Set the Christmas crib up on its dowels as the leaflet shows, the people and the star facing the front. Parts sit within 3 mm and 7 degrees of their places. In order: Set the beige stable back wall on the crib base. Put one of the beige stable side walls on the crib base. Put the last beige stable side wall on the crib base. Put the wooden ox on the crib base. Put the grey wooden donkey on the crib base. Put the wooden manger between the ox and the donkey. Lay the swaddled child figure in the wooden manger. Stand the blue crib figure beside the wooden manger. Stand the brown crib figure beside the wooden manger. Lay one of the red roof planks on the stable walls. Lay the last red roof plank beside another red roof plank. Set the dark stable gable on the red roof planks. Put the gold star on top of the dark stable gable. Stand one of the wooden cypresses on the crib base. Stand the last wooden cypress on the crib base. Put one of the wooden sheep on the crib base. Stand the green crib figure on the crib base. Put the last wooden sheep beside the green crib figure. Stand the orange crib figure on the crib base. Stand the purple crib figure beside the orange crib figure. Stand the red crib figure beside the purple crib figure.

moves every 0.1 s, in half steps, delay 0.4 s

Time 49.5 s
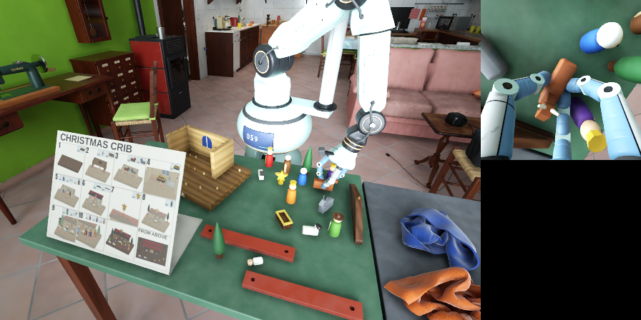C533 R574631422466594504527506596017t500478647i509511643m491511643e573491437

R390434468504506498500
R384440471507506498500
R382444475507506498500
R378446479507506498500
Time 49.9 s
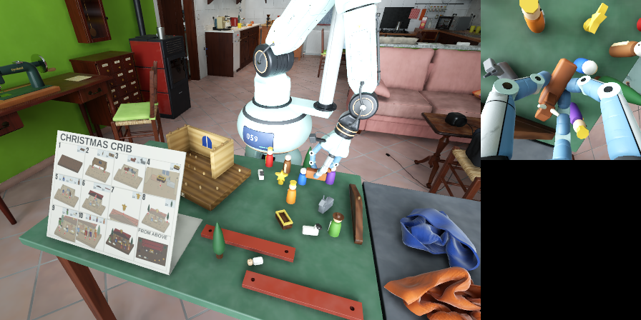C533 R561617418468594506530504595017t500478647i509511643m491511643e561480441

R374448488507508498500
R373450496507508498500
R373454506508508499500
R373460514508508499500
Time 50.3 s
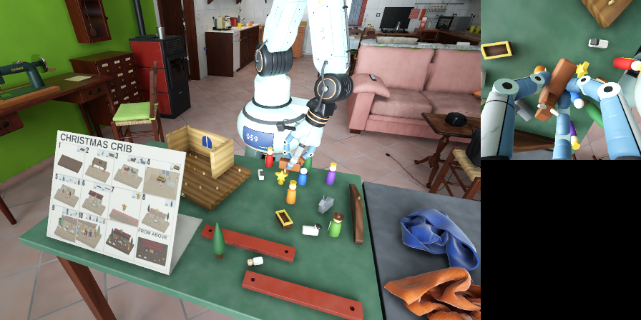C533 R537604412471595512534499594017t500478647i509511643m491511643e541471445

R372468526508508499500
R373478540508508499500
R377490555508508499500
R385504567507508498500
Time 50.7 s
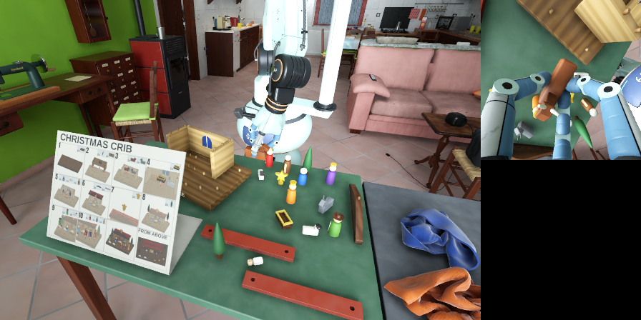C533 R509593412475595519540493592017t500478647i509511643m491511643e526465452

R395520577507508498500
R406534586507506501500
R415548593507506501500
R425560596507506501500
